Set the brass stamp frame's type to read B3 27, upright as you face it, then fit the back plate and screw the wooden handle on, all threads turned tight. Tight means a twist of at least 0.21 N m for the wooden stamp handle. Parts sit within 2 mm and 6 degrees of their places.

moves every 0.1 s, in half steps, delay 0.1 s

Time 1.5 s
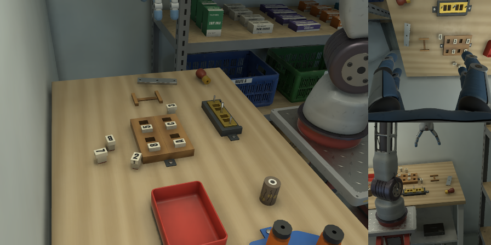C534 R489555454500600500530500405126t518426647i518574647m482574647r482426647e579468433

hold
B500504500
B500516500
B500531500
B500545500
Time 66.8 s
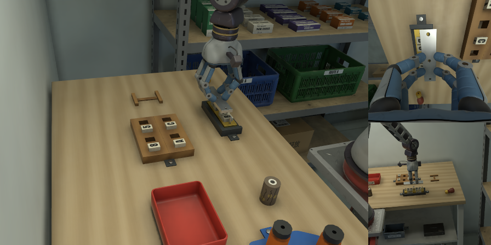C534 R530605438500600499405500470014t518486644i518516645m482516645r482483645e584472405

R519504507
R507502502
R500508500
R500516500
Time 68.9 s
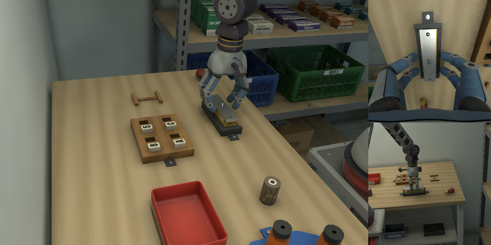C534 R533612439501600499404500470045t518469647i518531647m482531647r482468647e582474408

R500482500
R499464504
R497442518498498501500r500501500
R494432537496496499500
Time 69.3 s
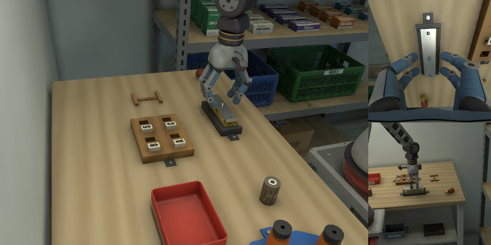C534 R533607440501600499404500470045t518469647i518531647m482530647r482469647e584473407

R489448568491496497500
R484476592488494495500
R481494606486492496500
R482496608488492495500
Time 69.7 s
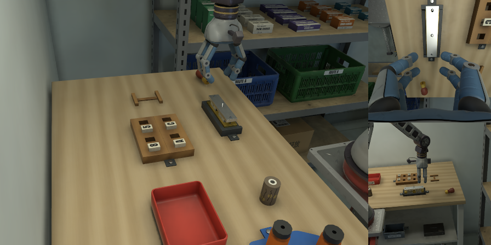C534 R531598455503600492406500467045t518469647i518531647m482530647r482470647e585473411

R482498608488492495500
R482498608488492495500
R482500608488492495500
R483504603488492493500
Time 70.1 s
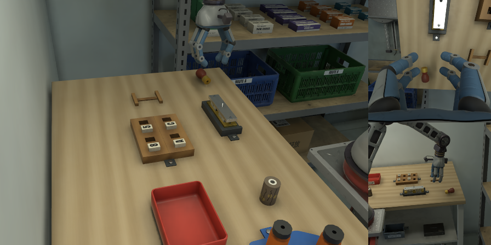C534 R527597477507598483408500461045t518469647i518531647m482530647r482470647e578482427

R486520592488492493500
R487538575488494493500
R491544547490498495500
R495538518495500497500
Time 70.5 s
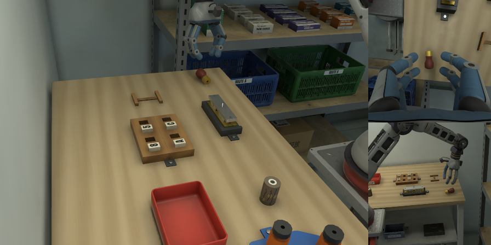C534 R524603495513595473410500457045t518469647i518531647m482530647r482470647e568499446

R499522502498500499500
hold
hold
hold
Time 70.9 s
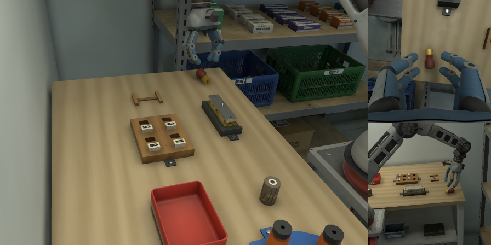C534 R524606496514595472410500457045t518469647i518531647m482530647r482470647e567501448

R501514498t500503500i500496500m500497500r500503500
R503530497t500507498i500491498m500491498r500508498
R503546497t500502500i500499500m500498500r500501500
R501550498501502502500t500503499i500496499m500496499r500504499
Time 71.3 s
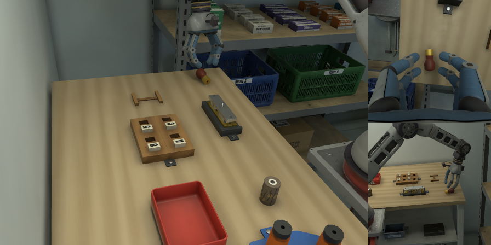C534 R525611495514595472410500457035t518474646i518525646m482524646r482475646e567503449

R499544498t500499501i500502501m500503501r500498501
R500532500
R500518500
Rm500501500
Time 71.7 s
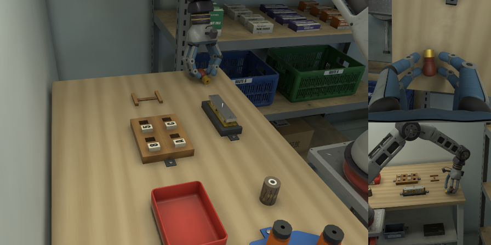C534 R525618495513595472409500458037t518473647i518526647m482527647r482473646e565505450

R500500500
hold
Rt500502500i500498500m500498500r500502500
Rt500506500i500495500m500494500r500505500
R502500499t500509500i500491500m500491500r500509500
Rt500510500i500489500m500489500r500511500
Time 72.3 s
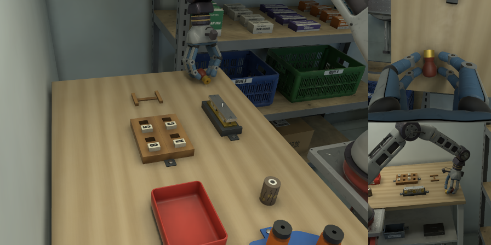C534 R525618495513595472409499458034t518476647i518525647m482525647r482475647e565506451

Rt500506500i500495500m500498500r500507500
Rt500505500i500495500m500500499r500499499
Rt500502499i500497499m500493498r500506498
Rt500507497i500489496m500484495r500514495
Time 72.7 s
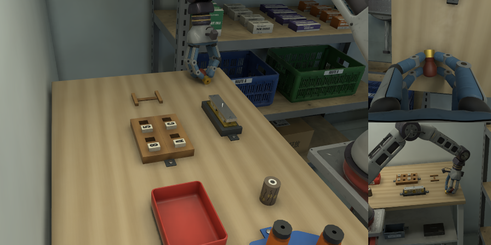C534 R525618495513595472409499458015t518485647i518516647m482522647r482479648e565505451

Rt500512494i500482491m500476491r500523491
Rt500514493i500479490m500472488r500528488
R500500500502500499500
R504492499509508503500
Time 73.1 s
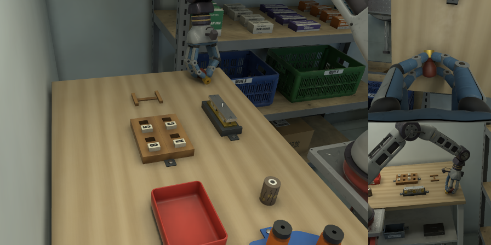C534 R525618495513595472409500458004t519490644i518511645m482519647r482479647e565505450

R507484496519518507500t500506498i500488495m500481493r500520493
R511474495533532511500i500489495
R512470490543542512500t500506497i500488494m500480492r500522492
R514468485549548510500t500507496i500487494m500478491r500523491
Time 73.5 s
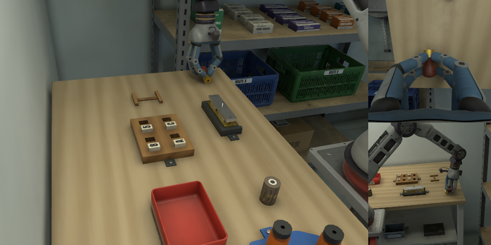C534 R526616495506598483405500469004t519491645i518510645m482520647r482479647e569498445

R513478481552548505500t500509495i500484492m500475489r500527489
R509486483548544500500t500510495i500483491m500474488r500528488
R503490482541540498500
R499494484539536497500
